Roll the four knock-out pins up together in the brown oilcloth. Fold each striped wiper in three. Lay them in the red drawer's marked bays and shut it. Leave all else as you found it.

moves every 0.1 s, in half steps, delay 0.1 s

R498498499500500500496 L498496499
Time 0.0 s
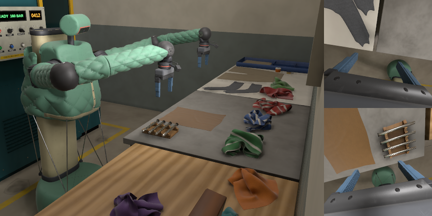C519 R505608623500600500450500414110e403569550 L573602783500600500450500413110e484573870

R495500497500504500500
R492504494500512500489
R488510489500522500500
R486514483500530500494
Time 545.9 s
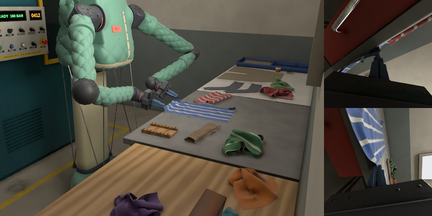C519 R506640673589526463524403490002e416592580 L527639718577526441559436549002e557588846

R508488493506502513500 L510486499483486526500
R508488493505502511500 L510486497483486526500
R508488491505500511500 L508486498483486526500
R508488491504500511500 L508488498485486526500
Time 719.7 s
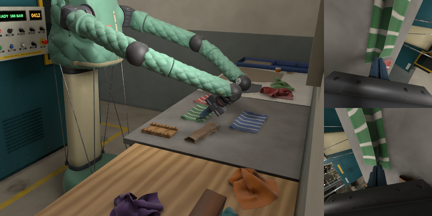C519 R554640634436570532562572469002e469554616 L581640687440569540438428532002e557559772

R502498499500500500510 L502498499500500500510
R502498499500500500505 L502498499500500500505
R502498499500500500507 L502498499500500500503
hold
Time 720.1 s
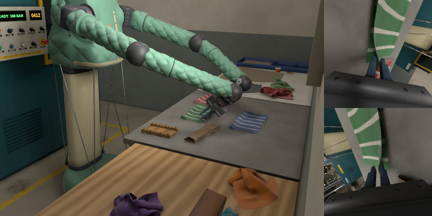C519 R555640633436570532562572469012e470555617 L582641686440569540438428532012e557559771

hold
R498496501 L498496501
hold
hold
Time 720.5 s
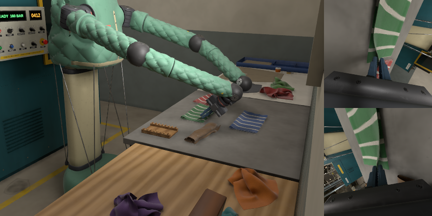C519 R555640633436570532562572469004e471555617 L582641686440569540438428532008e557559770

hold
hold
R496498501500500500505 L498496501500500500504
R498496499 L500494500
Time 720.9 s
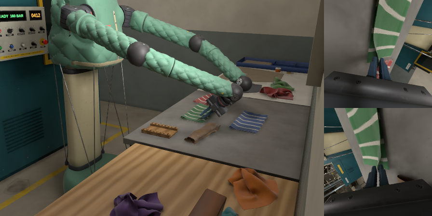C519 R555640633436570532562572469013e471555617 L582641686440569540438428532008e557559770

R501492498 L502492499
R509486495 L508486493
R515480493 L514480490
R518476490 L517476488
